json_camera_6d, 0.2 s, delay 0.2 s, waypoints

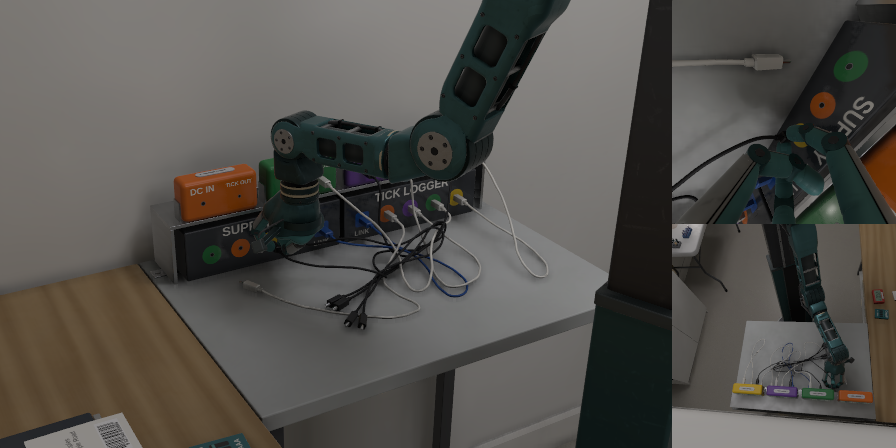R -97 39 1552, -28 48 83, -35 -86 38, 20, tips 0 30 106, 11 6 152, -11 7 152. Base. Camera 1563, 0 -90 -43
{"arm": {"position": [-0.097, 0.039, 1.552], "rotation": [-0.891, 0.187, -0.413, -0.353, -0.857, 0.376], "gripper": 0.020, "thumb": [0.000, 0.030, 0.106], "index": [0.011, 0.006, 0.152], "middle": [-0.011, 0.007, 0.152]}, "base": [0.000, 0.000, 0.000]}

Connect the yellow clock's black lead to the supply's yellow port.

{"arm": {"position": [-0.101, 0.036, 1.557], "rotation": [-0.891, 0.187, -0.414, -0.354, -0.857, 0.375], "gripper": 0.006, "thumb": [0.000, 0.030, 0.106], "index": [-0.002, -0.001, 0.144], "middle": [0.006, -0.004, 0.141]}, "base": [0.000, 0.000, 0.001]}
